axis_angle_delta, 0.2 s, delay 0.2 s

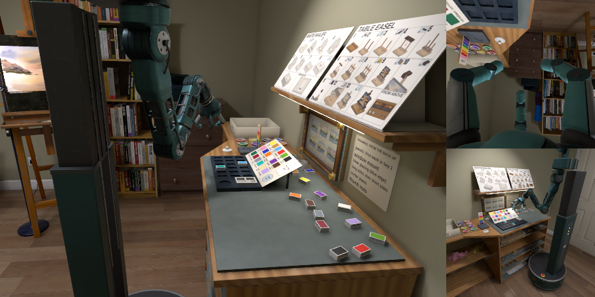R 287 387 1068, 4 75 -66, -88 33 33, 72, tips 0 -42 152, 40 23 152, -37 22 152. Base. Camera 186 -849 1361, 13 94 -32, 99 -13 3

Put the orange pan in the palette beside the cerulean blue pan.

position: -0.1 0.0 -4.4; thumb: 0.0 0.0 0.0; index: 0.0 0.0 0.0; middle: 0.0 0.0 0.0
base: 0.0 0.0 0.0
